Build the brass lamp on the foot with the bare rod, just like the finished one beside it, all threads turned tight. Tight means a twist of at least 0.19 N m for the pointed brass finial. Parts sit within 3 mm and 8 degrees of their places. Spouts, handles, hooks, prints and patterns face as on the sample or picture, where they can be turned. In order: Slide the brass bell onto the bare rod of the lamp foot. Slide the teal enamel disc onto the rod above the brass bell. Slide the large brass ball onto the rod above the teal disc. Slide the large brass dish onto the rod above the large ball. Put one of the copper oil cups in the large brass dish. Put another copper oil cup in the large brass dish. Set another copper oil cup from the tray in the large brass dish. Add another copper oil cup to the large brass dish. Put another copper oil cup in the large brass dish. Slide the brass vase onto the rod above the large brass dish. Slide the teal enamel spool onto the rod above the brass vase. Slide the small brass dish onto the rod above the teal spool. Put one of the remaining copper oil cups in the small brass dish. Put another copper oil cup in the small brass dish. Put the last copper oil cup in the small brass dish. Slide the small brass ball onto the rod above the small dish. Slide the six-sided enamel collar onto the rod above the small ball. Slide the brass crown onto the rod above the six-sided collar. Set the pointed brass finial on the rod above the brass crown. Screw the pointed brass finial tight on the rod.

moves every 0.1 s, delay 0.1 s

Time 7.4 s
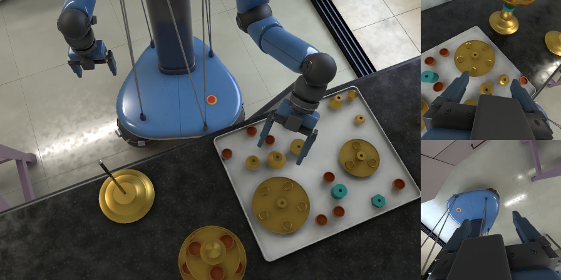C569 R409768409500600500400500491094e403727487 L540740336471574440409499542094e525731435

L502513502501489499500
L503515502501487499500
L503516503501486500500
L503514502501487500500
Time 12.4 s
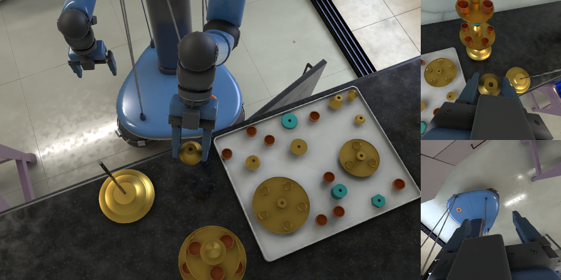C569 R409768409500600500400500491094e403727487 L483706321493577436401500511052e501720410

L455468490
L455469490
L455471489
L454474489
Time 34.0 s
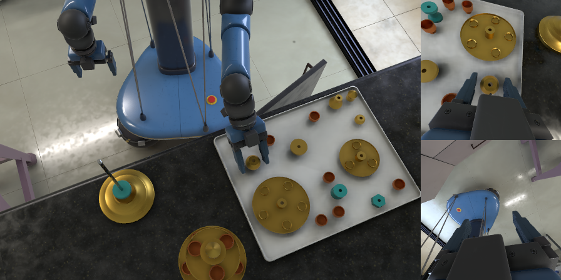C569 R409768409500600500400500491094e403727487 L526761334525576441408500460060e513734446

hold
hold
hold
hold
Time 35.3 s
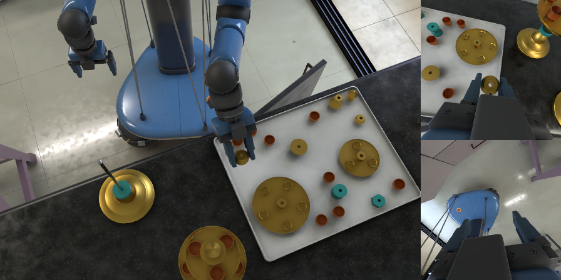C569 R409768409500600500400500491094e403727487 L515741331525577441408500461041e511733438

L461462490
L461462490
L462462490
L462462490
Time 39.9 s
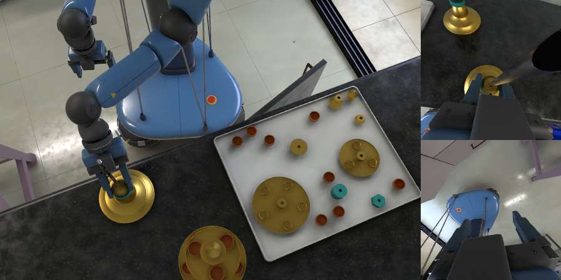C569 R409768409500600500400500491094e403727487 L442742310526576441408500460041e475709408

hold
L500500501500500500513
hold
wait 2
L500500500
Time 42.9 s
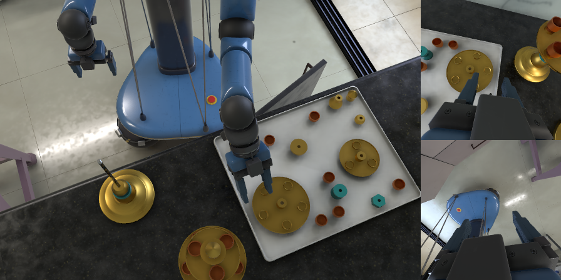C569 R409768409500600500400500491094e403727487 L528743309525577441408500461054e512726419

L536517492
L527515496
L517511499
L509507500
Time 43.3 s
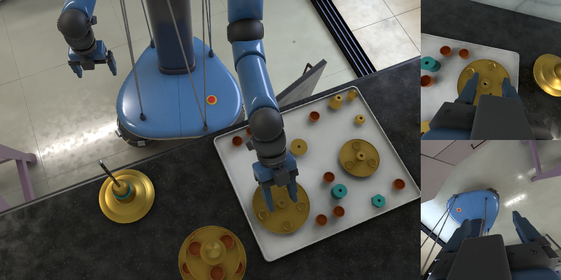C569 R409768409500600500400500491094e403727487 L543750306525577441408500460054e518725417

L503503500
L500501500
hold
hold
hold
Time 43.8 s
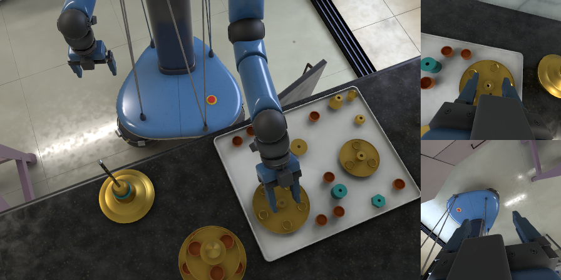C569 R409768409500600500400500491094e403727487 L544752306525577441408500460054e519725418

L500501500500500500481
L500502500
L500503500
L500503500
L500503500
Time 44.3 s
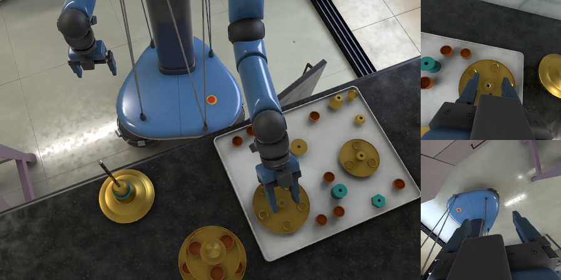C569 R409768409500600500400500491094e403727487 L544753306525577441408500460044e519725418

L500503501
L500506501
L500509500
L500510500
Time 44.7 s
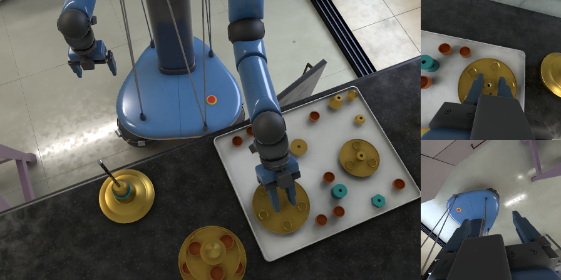C569 R409768409500600500400500491094e403727487 L544755306525577441408500460035e519725418

L500509500
L500507500
L500503500
hold
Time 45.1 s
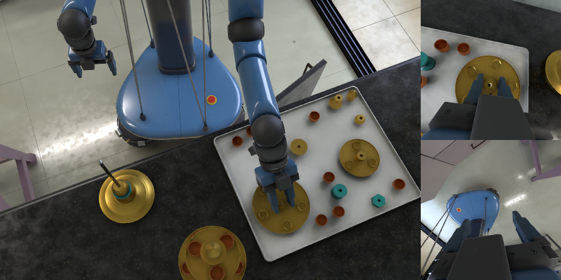C569 R409768409500600500400500491094e403727487 L544759306525577441408500460035e519726419

hold
L500500500500500500480
hold
hold
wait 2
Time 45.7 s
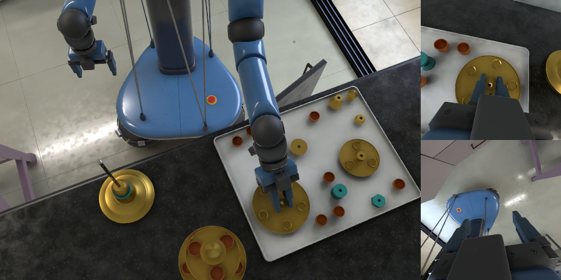C569 R409768409500600500400500491094e403727487 L544759306525577441408500460024e519726419

hold
L499495500
L499487500
L495474499
L488463500
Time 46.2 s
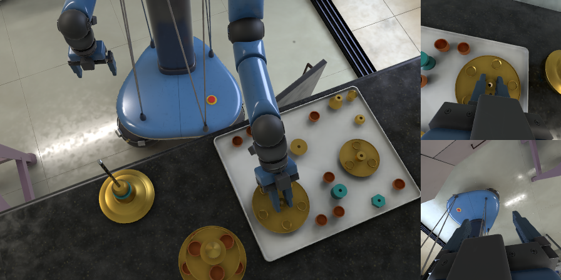C569 R409768409500600500400500491094e403727487 L544758306525577441408500460024e519726419

L477456502
L468455503499501500500
L462457503499502500500
L460459503500503500500
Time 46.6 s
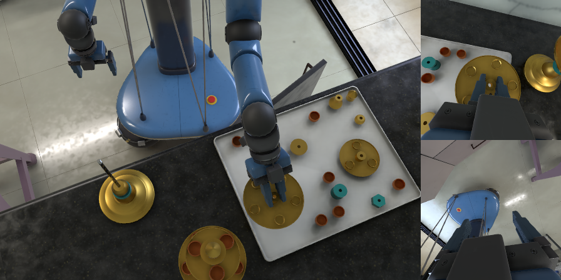C569 R409768409500600500400500491094e403727487 L535741306525577441408500461024e516724416

L459460503
L459460503499502500500
L458460503499502500500
L457461503499503500500
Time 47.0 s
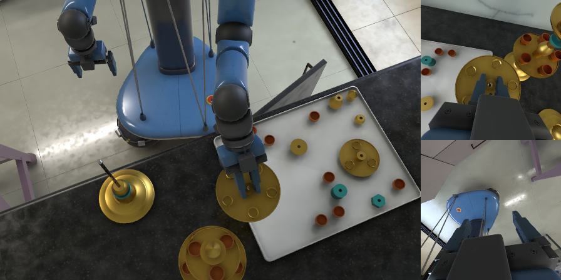C569 R409768409500600500400500491094e403727487 L518725307523577440407500464024e509721410

L457462504500503500500
L457463504500503500500
L457463504499502500500
L456464504499503500500
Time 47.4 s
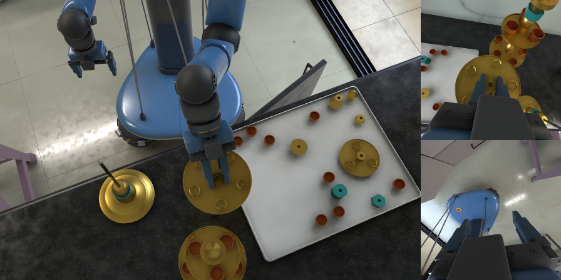C569 R409768409500600500400500491094e403727487 L499709308520577440405500468024e500715403

L455465504500503500500
L454466504500503500500
L453468504499503500500
L452471504499503500500
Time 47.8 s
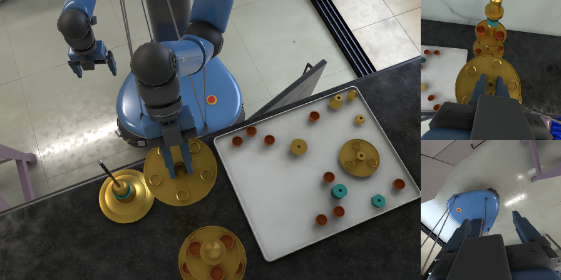C569 R409768409500600500400500491094e403727487 L479694309518577439404500472024e489706397

L451474504500504500500
L449477504500504500500
L452484503499503500500
L458491502499503500500
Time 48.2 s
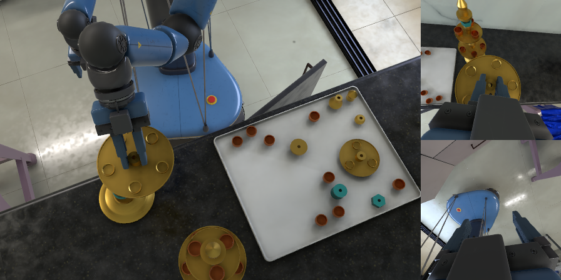C569 R409768409500600500400500491094e403727487 L458684310515577438403500477024e476696394

L467496502
L478499502500501501500
L488500502
L496499501
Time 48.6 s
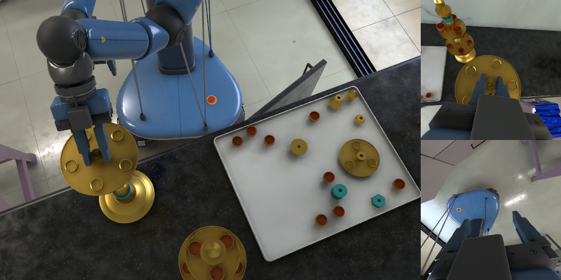C569 R408768409500600500400500491094e403727487 L442682310513577437402500479024e468691395

hold
hold
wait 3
L501497502
hold
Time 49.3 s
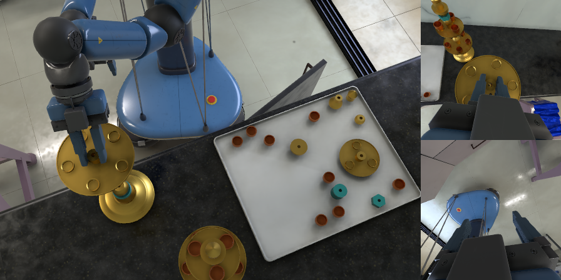C569 R409768409500600500400500491094e403727487 L441683310513577437402500479024e468691395

hold
hold
L500499501499500500500
L500501502
L500502502
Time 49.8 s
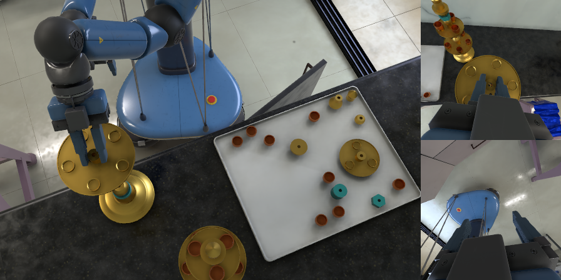C569 R409768409500600500400500491094e403727487 L442683310513577437402500479024e468691396

L500501501
L500502501
L500504501
L500507501
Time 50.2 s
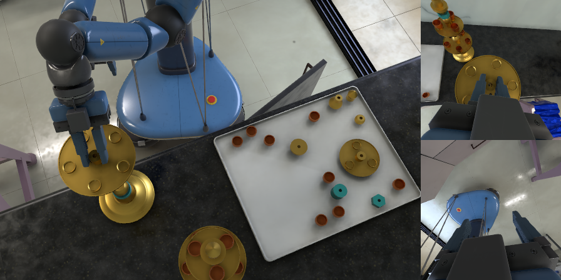C569 R409768409500600500400500491094e403727487 L442685310513577437402500479024e469692396

L500510502
L500515502
L500522501
L500531501
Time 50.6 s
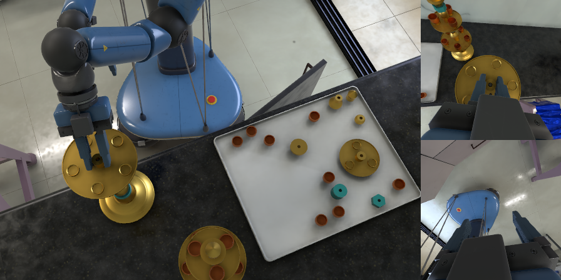C569 R409768409500600500400500491094e403727487 L442692310513576437402500479024e470696398

L500537501
L500541502
L500544502
L500544502
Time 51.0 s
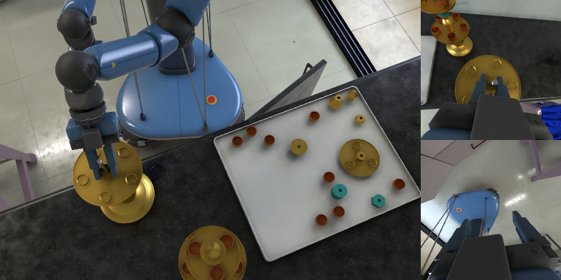C569 R409768409500600500400500491094e403727487 L442709310513576437402500479024e473704403

L500542501
L500535501
L501529502
L500519502
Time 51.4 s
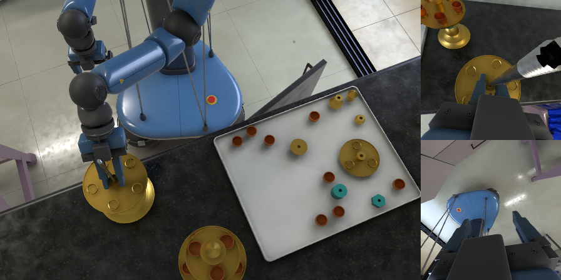C569 R409768409500600500400500491094e403727487 L442728310513576437402500479024e477710408

L500511501
L500504501
hold
L500498502
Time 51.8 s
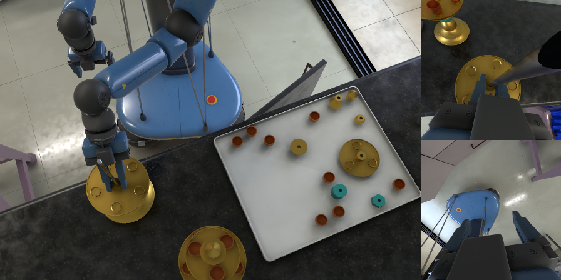C569 R409768409500600500400500491094e403727487 L442733310513576437402500479024e478712410

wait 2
L500500501500500499515
hold
L500500501500500500500
hold
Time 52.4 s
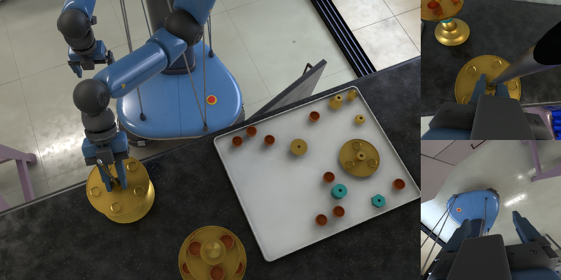C569 R409768409500600500400500491094e403727487 L442733310513576437402500479031e478712410

hold
hold
L500497503
L499491507
L501487516499501500500
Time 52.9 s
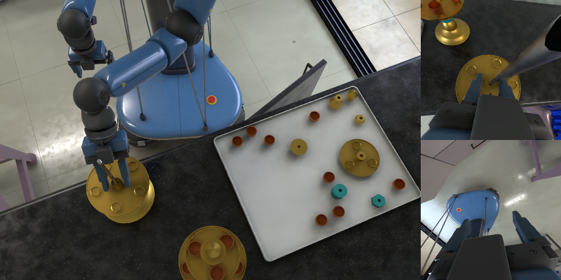C569 R409768409500600500400500491094e403727487 L441732311513576437402500479039e478712410

L504484526499502500500
L512487534498503499500
L522496538496504499500
L530505537496505499500
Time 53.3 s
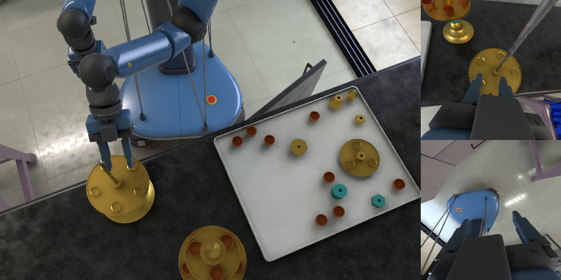C569 R409768409500600500400500491094e403727487 L445726323511574434401500483039e480718416

L536510532496505499500
L540513525496504500500
L544514518497504500500
L546514512497504499500
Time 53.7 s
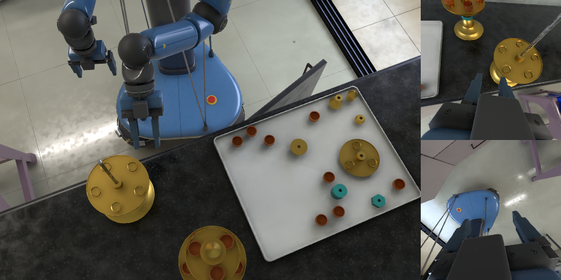C569 R409768409500600500400500491094e403727487 L460731337506570429400499491039e494729433

L547513508497503499500
L547513507498503500500
L547514506498503500500
L547516506498502500500
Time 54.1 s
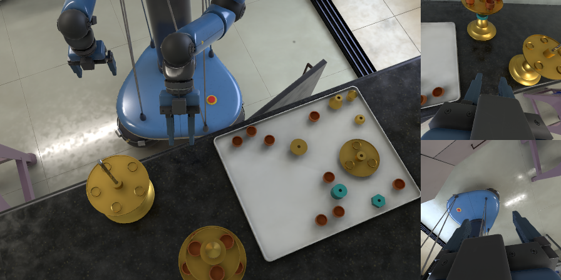C569 R409768409500600500400500491094e403727487 L481737341502568426400500496039e507734447

L546517508498502500500
L545518510498502500500
L543519511498501499500
L538519511498501499500
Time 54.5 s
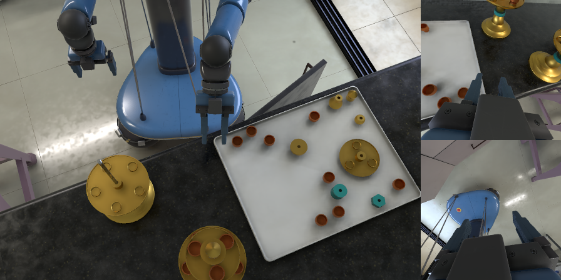C569 R409768409500600500400500491094e403727487 L501745345500565424400499500039e514735461

L531518510
L523514508
L515510506500500500500
L508507504
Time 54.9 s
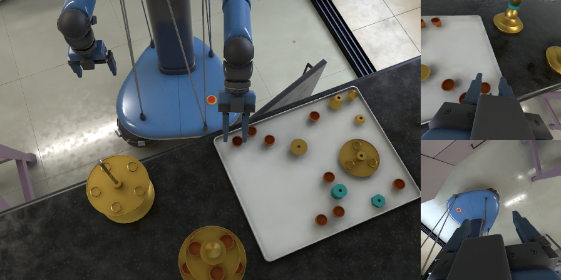C569 R409768409500600500400500491094e403727487 L513752349499564423400500501039e513735471

L503503501
hold
hold
L500500500
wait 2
L500500499
hold
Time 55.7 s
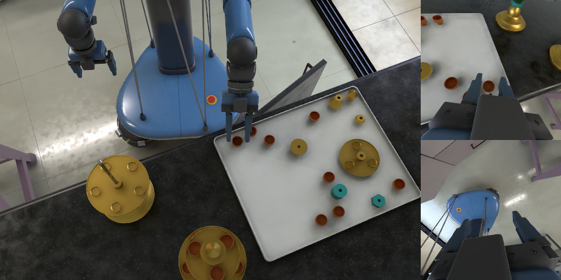C569 R409768409500600500400500491094e403727487 L515753349499564423400500501039e513734472

L500500500
hold
L500501500
L500504500
L500507501
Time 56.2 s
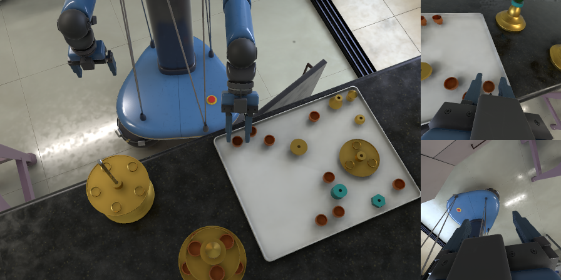C569 R409768409500600500400500491094e403727487 L515754349499564423400500501039e513734472

L500511501
L500513500
L500510500
L500505500
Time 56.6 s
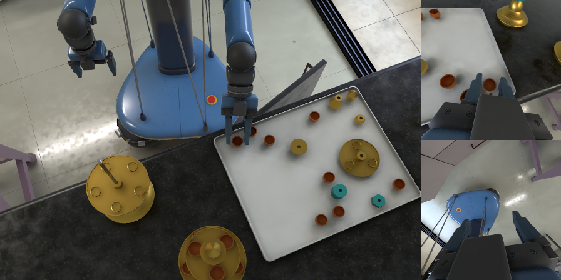C569 R409768409500600500400500491094e403727487 L515758349499564423400500501039e513734473

hold
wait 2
L500499500500500500484
hold
L500500500
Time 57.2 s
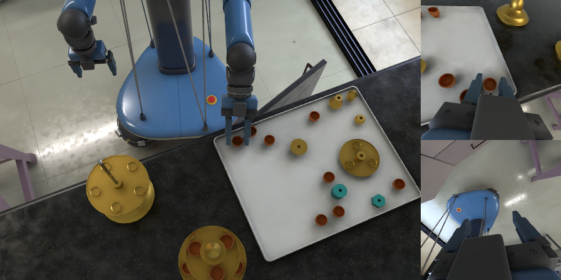C569 R409768409500600500400500491094e403727487 L515759349499564423400500501039e513734473

hold
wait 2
L500496500
L500489500
L494480496500502500500
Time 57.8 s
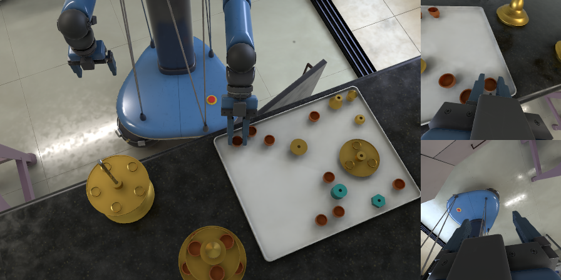C569 R409768409500600500400500491094e403727487 L515759349499564424400500501029e513734473

L484473491500505500500
L474470484500509500500
L466472477500513500500
L462474472500516500500
